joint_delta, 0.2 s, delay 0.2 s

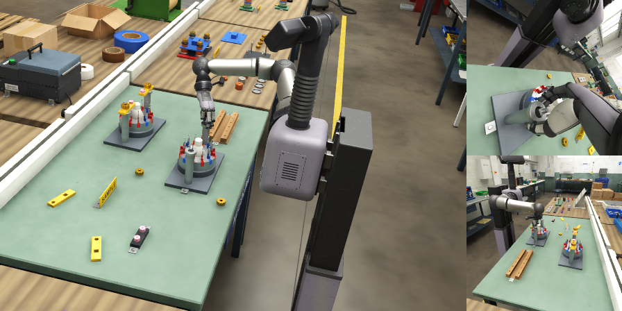R joints 145 75 30 92 -45 -95 -111, 376 -332 144, 3 -1 -100, -50 87 -2, 37, tips 13 12 105, 21 62 106, 5 62 105, -9 36 47. Torso joints 775. Base. Camera 36 1288 1000, 12 -85 -51, -97 -21 11

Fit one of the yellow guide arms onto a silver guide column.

R500500500500500500500510t500497500i500507500m500507500r500499504 B500500500
